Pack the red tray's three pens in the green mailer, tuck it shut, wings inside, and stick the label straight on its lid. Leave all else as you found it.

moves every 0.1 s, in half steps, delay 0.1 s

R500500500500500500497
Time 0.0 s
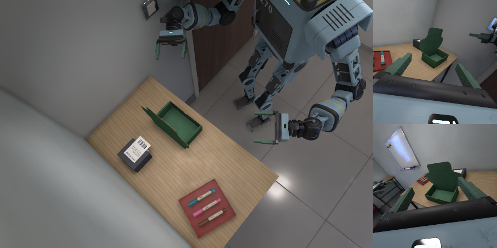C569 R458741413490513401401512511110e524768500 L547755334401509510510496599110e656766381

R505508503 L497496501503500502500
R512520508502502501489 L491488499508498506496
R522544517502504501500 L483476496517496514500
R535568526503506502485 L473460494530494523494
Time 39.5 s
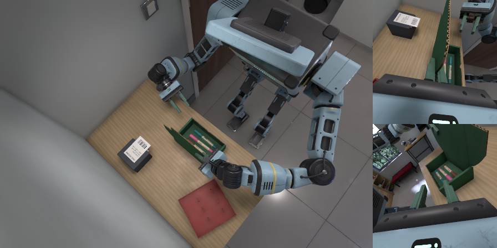C569 R466777365561535429421529446041e475798448 L486769311439558555567501574003e596744285

R407498435492478524500e410420442
R415504427495480532500e425416435
R425504428499484534500
R438500433502488532500
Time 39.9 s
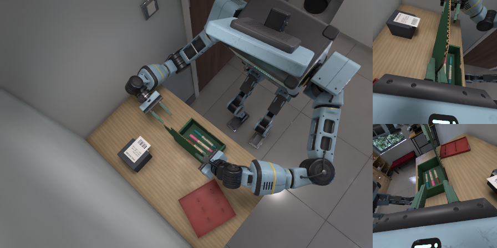C569 R449776353566542438428514432041e461784438 L486768312439558555567501574003e596744285

R457498447504490527500
R470498460503492519500
R482502474502496513500
R490502485
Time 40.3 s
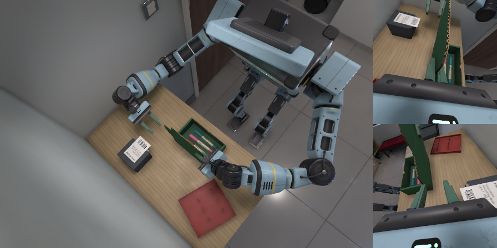C569 R438775341562556445433502426041e454768423 L486768312439558555567501574003e596744285

R496502493
R499500498501500502500
hold
hold
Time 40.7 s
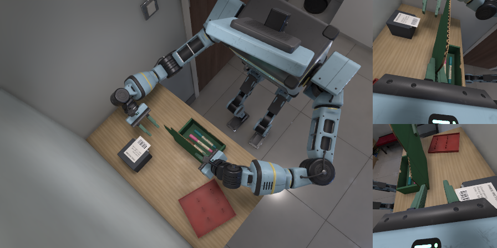C569 R437775339561558446433501425041e454767422 L486768312439558555567501574003e596744285

R511504488500500500505
R523506477500500500515
R535508476
R540506485500502500503
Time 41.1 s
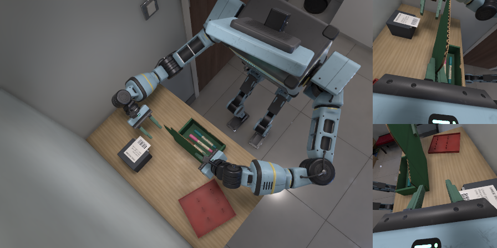C569 R440776336561558446433501425056e456769421 L486768312439557555567501574003e596744285

R541504504
R537502519
R541500521
R546500515
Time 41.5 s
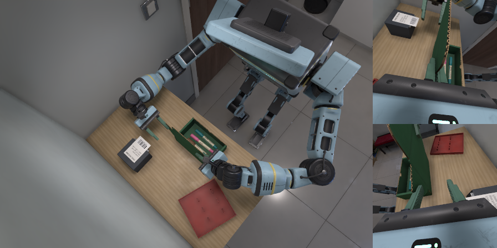C569 R448777338560558445432500426059e458776425 L486768312441558556569500572003e596744285

R549500501500496500500
R547500487500494500497
R544500475499494498500
R539500471501494497493
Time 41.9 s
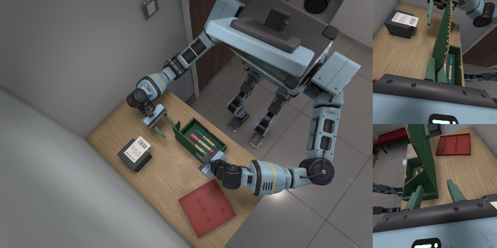C569 R458777337561558447435500424056e461779424 L486768312440558556568501573003e596744285

R531500471500494500500
R525500476500496500500
R514500488500498500500
R505500497
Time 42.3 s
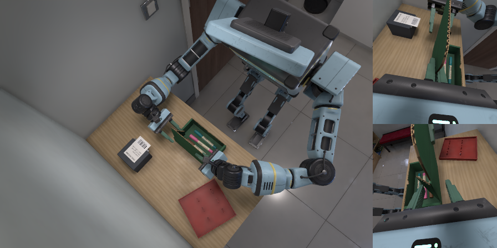C569 R464777332564558449437500422052e463779420 L486768311439558555567501574003e596744285

hold
R500500500500500500460
R499500498500500500460
R499500498500500500460
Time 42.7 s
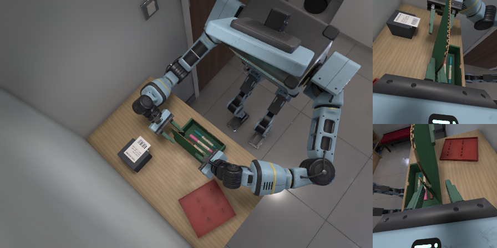C569 R464777332564558450438500422037e463779420 L485768311439557554567501574003e596744285

R500500500500500500463
L503500501
hold
hold
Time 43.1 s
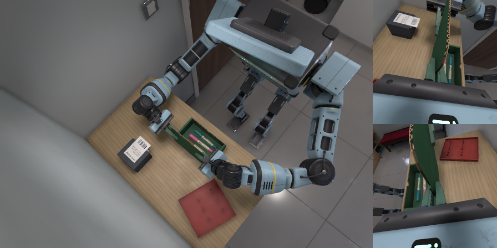C569 R464777332564558450438500422007e463779420 L486768312439557555567501574003e596744285

hold
L502500499500500500513
hold
hold
hold
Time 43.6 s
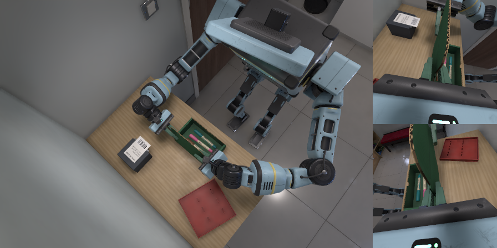C569 R464777332564558449438500422007e463779420 L486768311439557555567501574016e596744285

L502500499
L509500492
L521500481
L540502463
L556502450
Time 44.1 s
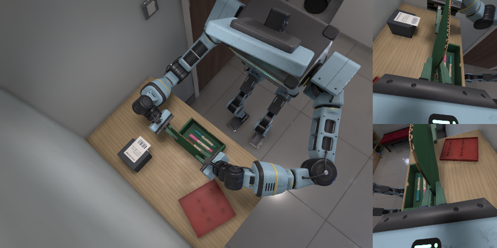C569 R464777332564558449438500422007e463779420 L489768309439557555567501574016e601745284

L564502445
L561502447
L549502455
L535502466
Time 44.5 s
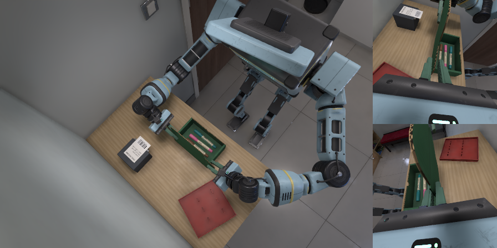C569 R464777332564558450438500422007e463779420 L502769297439557555567501574016e612745283

L523502480
L512502489
hold
L501500497
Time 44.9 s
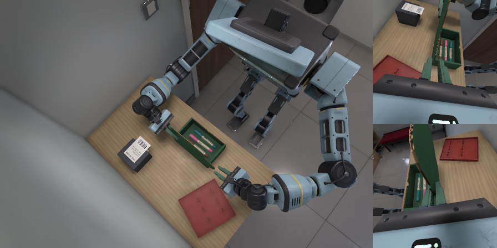C569 R464777332564558450438500422007e463779420 L506769293439557555567501574016e614745283

hold
hold
L492504491500500500506e490494500
L480510482500500500519
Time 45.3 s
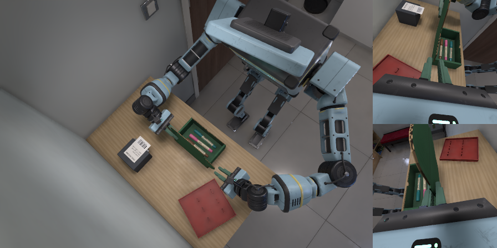C569 R464777332564558450438500422007e463779420 L506770292439557555567501574016e613745283

L464516469502500499500
L451522463502500499521
L444520485
L447516514500500500509
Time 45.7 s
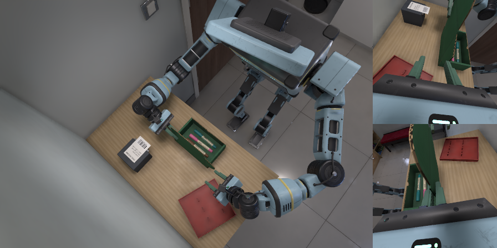C569 R464777332564558450438501422007e463779420 L496774286440557556568500574050e601746285

L470510530
L498506536
L515502536
L518500536
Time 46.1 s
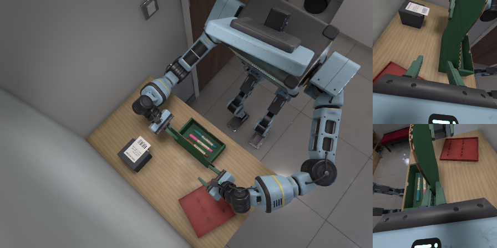C569 R464777332564558450438500421007e463778420 L494775293440557555568500574057e601748285

R499500498 L513500540
L506500544500502500503
L490500546502504499500
L477500545502506499500
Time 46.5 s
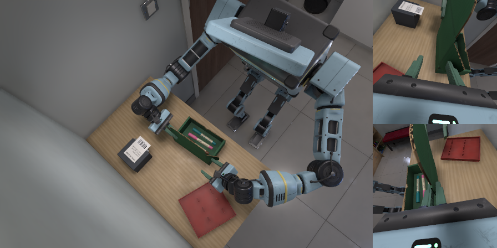C569 R464777332565558451439501420007e462778420 L495775301440558556568500573060e604748285

L469500540500506500496
L466500535501504502492e466496504
L467500527501504502500
L477498520
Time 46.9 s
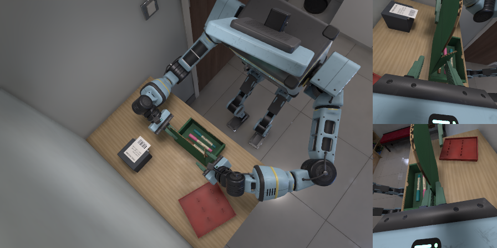C569 R464777332564558450438500422007e463778420 L490775308442557558571500570052e599748286

L486498512500502500500
hold
hold
L500500500500498500460
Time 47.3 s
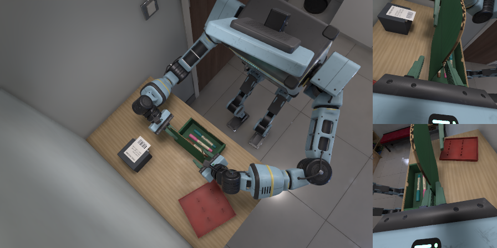C569 R464777332564558449438500422007e463779420 L487775310444557559572500569052e595748286

L500500500500498500460
L499500498500500500460
L499500498500500500470
hold
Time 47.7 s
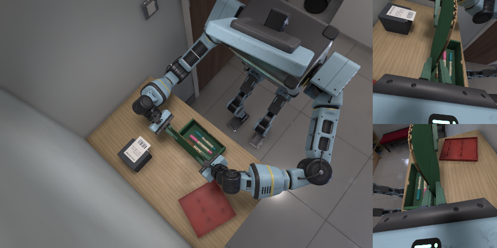C569 R464777332564558450438500422007e463779420 L487775310443557559572500569007e595748286

hold
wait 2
R502500503493502504500 L504502502496500505500
R507500507488502511500 L507502507488500511500
R513502515479500519500 L515504514479500519500
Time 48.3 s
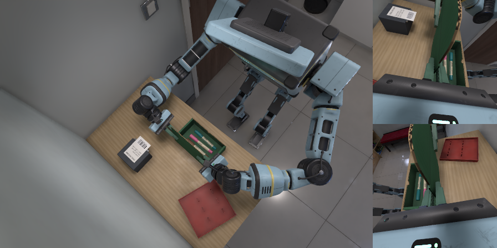C569 R465777332563558449438498422007e463779421 L487775310442557558572502569007e596748286

R519504521471500529500 L521508520470500527500
R521508524465500534500 L523512523465500534500
R521512524463500535500 L523516523463502535500
R520516523464500536500 L522522521463502535500
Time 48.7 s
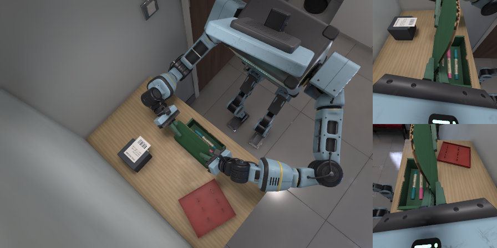C569 R469778336550557434442466426006e467790434 L492776315429555544567535565007e609749284

R519518521464500536500 L522524519465500534500
R518522519465500534500 L521528517465500531500
R516522516468500531500 L518528516469500529500
R511518512477500523500 L512524511477500520500
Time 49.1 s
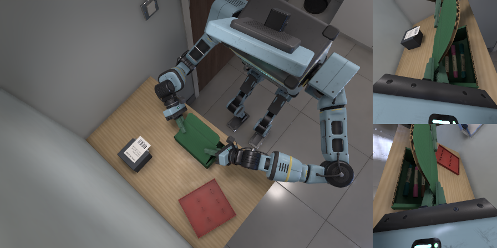C569 R473782341535548419455433441006e476799448 L496780319415544531553568551007e619754286

R506512508487500513500 L509518506486500512510
R502506503495500506500 L504512502493500504500
hold
hold
